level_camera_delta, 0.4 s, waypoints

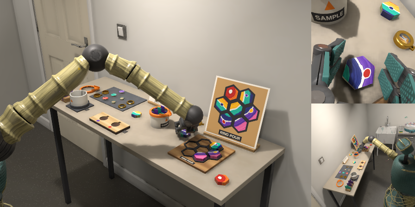R 127 873 1534, -9 68 72, 99 1 11, 68. Base. Camera 910, -1 43 90, 100 2 0

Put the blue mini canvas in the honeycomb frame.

R500500500500501500476 B500500500
